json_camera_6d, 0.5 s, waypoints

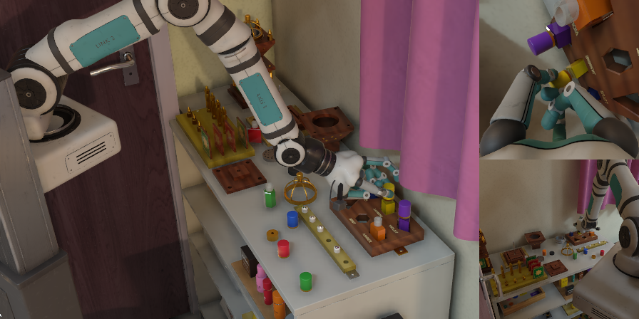R 327 70 1709, 88 39 29, -17 -30 94, 20, tips 0 -16 147, -22 7 87, -9 -14 111, -11 18 149, -39 -13 146. Base. Camera 1115, -8 -83 -55
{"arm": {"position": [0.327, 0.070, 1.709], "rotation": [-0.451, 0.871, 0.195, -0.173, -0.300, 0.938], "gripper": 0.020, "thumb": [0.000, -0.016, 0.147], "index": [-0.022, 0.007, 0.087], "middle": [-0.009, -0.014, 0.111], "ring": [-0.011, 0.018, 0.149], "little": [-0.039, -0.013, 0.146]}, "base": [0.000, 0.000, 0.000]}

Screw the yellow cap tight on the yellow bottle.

{"arm": {"position": [0.327, 0.068, 1.712], "rotation": [-0.576, 0.716, 0.395, 0.224, -0.327, 0.918], "gripper": 0.005, "thumb": [0.000, -0.003, 0.139], "index": [-0.020, 0.007, 0.093], "middle": [-0.012, -0.016, 0.105], "ring": [-0.002, 0.000, 0.139], "little": [-0.039, -0.013, 0.146]}, "base": [0.000, 0.000, 0.000]}
